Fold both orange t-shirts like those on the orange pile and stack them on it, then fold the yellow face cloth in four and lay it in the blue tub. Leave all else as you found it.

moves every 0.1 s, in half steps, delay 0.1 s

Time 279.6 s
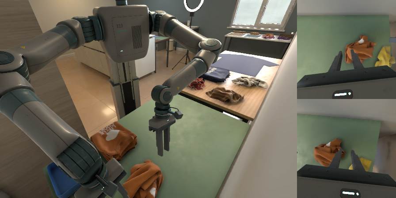C535 R475637292527596493432514428036e395534342 L513637342502594466433476429035e571548421

Re493530499 Le508522498
Re495530498 Le507522496
Re495532498 Le507524496
Re496532500 Le505526497
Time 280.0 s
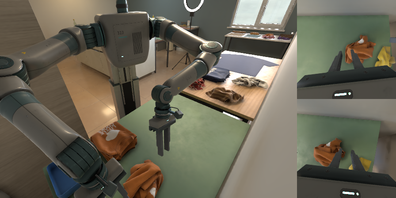C535 R475637291527596493431514429036e393538342 L513637342502594466433476429035e573551420

Re496532500 Le505524497
Re497532499 Le505524497
R502498504e498530501 Le504524498
Re500530500 Le504522498
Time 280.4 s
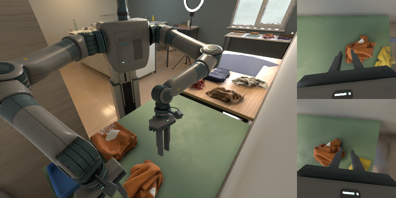C535 R475637291527596493432514428036e391542343 L513637342502594466433476429035e574555420

Re502526499 Le501520497
Re502522499 L501500502e501516497
Le499516498
R499498503
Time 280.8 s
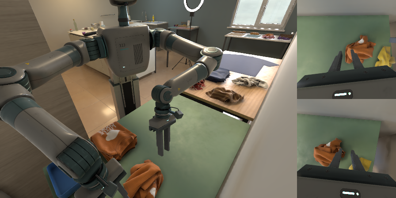C535 R475637291527596493432514428036e390546343 L513637342502594466433476429035e575557420

hold
hold
R489500506505500497492 L501496513498500501494
R480500509512502493500 L502490524
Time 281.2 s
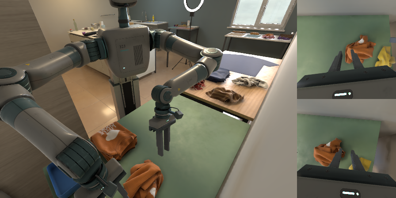C535 R475637291527596493432514428036e390546343 L513637342502594466433476429032e575558420

R468502513521504488500 L504484541496500505500
R461502517528504485500 L507478553496502505500
R461504520531504481500 L510476563494500506500
R461506521532504480500 L511474569494502506500
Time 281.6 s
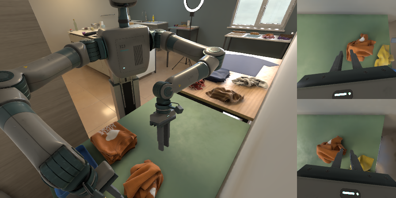C535 R470637293533594504432526432028e386549344 L514635348500593464434473430029e579558423

R469510522532504480500 L513476573494500506500e550494541
R472512520533506482500 L514476575495500507500e552492544
R478514519533506482500 L515478576495500507500e550490545
R485514515533506482500 L515478581495500507500e550498550
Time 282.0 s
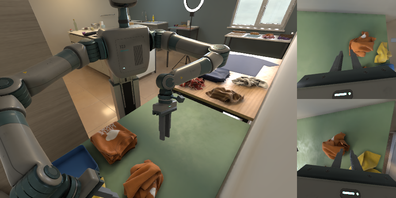C535 R465639296543588519434545440028e382555345 L516631359497592461434469431029e587557430

R493518513531504481500 L516480583494502506500e552496553
R501524513528504480500 L518478586494500506500e552498556
R507534517524504482500 L520480590494500506500e552504561
R515542524522504481500 L523480592495500507500e554506569
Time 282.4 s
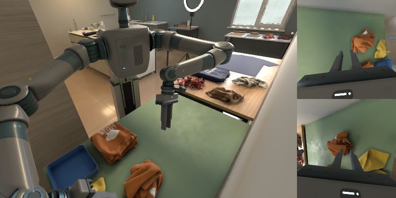C535 R464643298552579532438561451028e384563345 L518628371494590458435464433029e596556438

R524550530520504482500 L524480597495500507500e554506573
R528558535518504483500 L526482597495500507500e554502577
R530554534516504484500 L523484588
R524546528514504488500e533564509 L519488572496500505500
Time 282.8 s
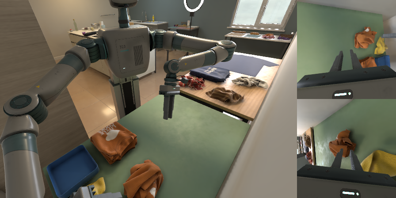C535 R467651302560569540444572460028e388572346 L522625386490589454437459434029e605557449

R517528518e524550510 L513492548
R509514511504502495500e518530504
hold
R500500504
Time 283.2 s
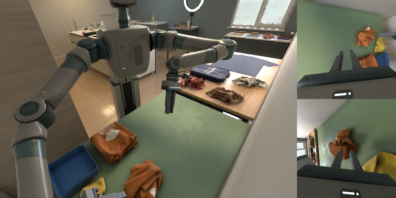C535 R470656304564564542446577464028e391580347 L524623393489588453438457435029e609557457

hold
hold
R501500511500500500492
R505502518
R507508526
